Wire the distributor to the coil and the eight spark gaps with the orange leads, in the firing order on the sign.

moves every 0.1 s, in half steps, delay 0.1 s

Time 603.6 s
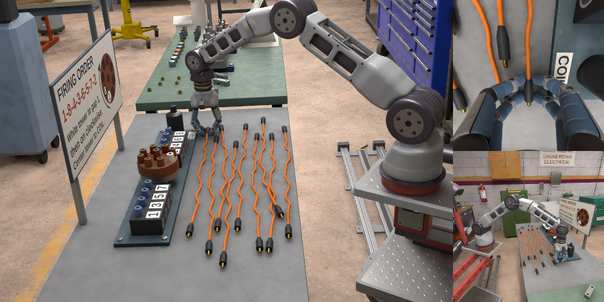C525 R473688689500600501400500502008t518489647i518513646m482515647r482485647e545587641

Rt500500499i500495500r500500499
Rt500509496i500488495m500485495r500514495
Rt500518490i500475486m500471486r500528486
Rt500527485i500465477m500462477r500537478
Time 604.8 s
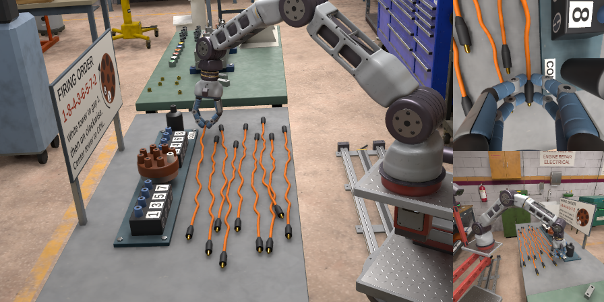C525 R474679685482597486402483513004t518491646i518511646m482514646r482488646e552579642

R491468478458530544500
R488468477458532544500
R485466473459534541500
R482466470460536539500
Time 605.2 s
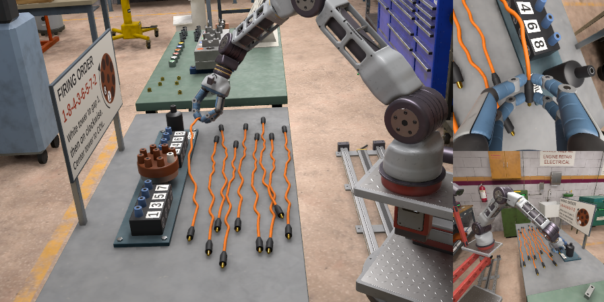C525 R470671680449579466416463541004t518491646i518511646m482514646r482488646e561574645

R479464467459538537500
R478464465459538537500
R477464463459540535500
R475466462458540533500
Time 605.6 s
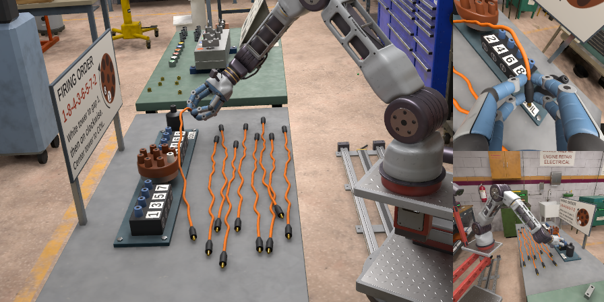C525 R465663673422552465442461571004t518491646i518511646m482514646r482488646e565570645

R472468461458540531500
R472472461458542531500
R474474458459542528500
R473480456461542530500
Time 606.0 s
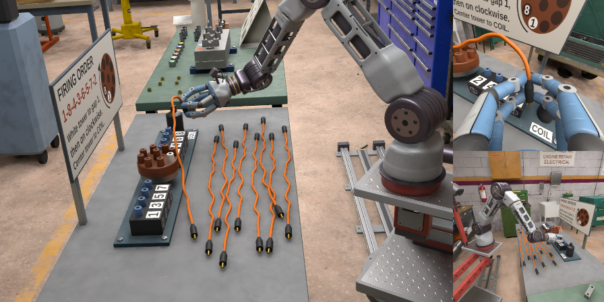C525 R459656665405524479473477593004t518491646i518511646m482514646r482488646e564568640

R472484453465544528500
R467496452471536522500
R462502454480524517500
R460510469491512511500
